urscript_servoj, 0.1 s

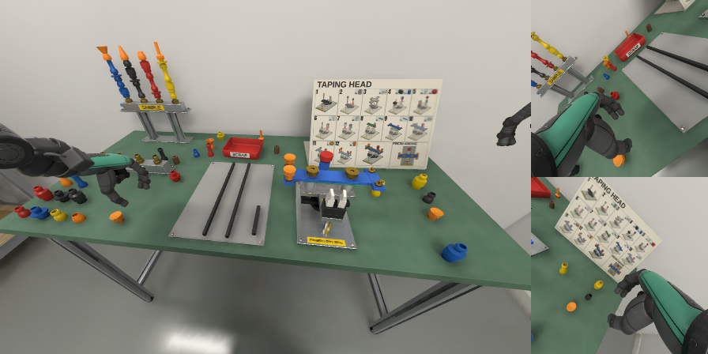R joints 145 81 -117 90 97 -72 -1, 527 -457 216, -1 0 -100, 99 17 -2, 40, tips 15 19 124, 23 74 126, 7 75 125, -10 41 66, -21 39 60. L joints 121 104 -104 126 79 -64 18, 433 384 96, -1 0 -100, -99 12 1, 46, tips 15 -16 124, 24 -77 125, 6 -77 125, -10 -40 66, -21 -39 60. Torso joints 206. Base. Head 7 31. Camera 164 11 408, 75 10 -65, 12 -99 -2
servoj([2.5364, 1.4192, -2.0401, 1.5788, 1.6958, -1.2562, -0.0160]) # right
rq_move(148) # right
set_thumb([0.015, 0.019, 0.124]) # right
set_index([0.023, 0.074, 0.126]) # right
set_middle([0.007, 0.075, 0.125]) # right
set_ring([-0.010, 0.041, 0.066]) # right
set_little([-0.021, 0.039, 0.060]) # right
servoj([2.1176, 1.8089, -1.8197, 2.2048, 1.3791, -1.1084, 0.3224]) # left
rq_move(134) # left
set_thumb([0.015, -0.016, 0.124]) # left
set_index([0.024, -0.077, 0.125]) # left
set_middle([0.006, -0.077, 0.125]) # left
set_ring([-0.010, -0.040, 0.066]) # left
set_little([-0.021, -0.039, 0.060]) # left
set_torso([0.206])
set_base([0.000, 0.000, 0.0000])
set_head([0.1212, 0.5395])

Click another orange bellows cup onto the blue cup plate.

servoj([2.5353, 1.4188, -2.0410, 1.5789, 1.6950, -1.2545, -0.0159]) # right
servoj([2.1127, 1.8913, -1.8573, 2.1005, 1.4895, -1.0598, 0.0317]) # left
rq_move(132) # left
set_ring([-0.010, -0.041, 0.065]) # left
set_base([0.000, 0.000, 0.0001])
